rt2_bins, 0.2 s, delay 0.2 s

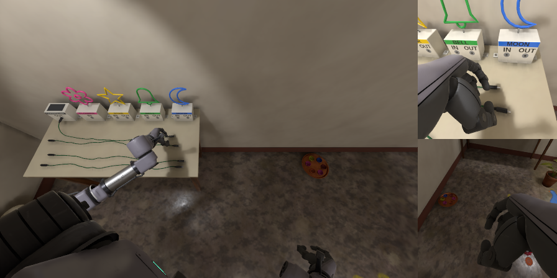R 333 -322 138, 31 33 -89, 40 -90 -19, 10, tips 16 29 108, 22 64 110, 5 43 74, -11 40 66, -27 38 60. L 368 417 101, 33 -32 -89, -44 -89 15, 10, tips 15 -29 109, 22 -64 109, 5 -44 74, -11 -40 67, -27 -38 60. Base. Head 36 64. Camera 210 36 832, 35 26 -90, 59 -81 0

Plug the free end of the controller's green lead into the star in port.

0 128 128 128 128 128 128 229 128 128 128 128 128 128 128 128 128 128 128 128 128 128 128 135 147 114 133 122 121 229 128 128 128 128 128 128 128 128 128 128 128 128 128 128 128 128 128 128 128 128
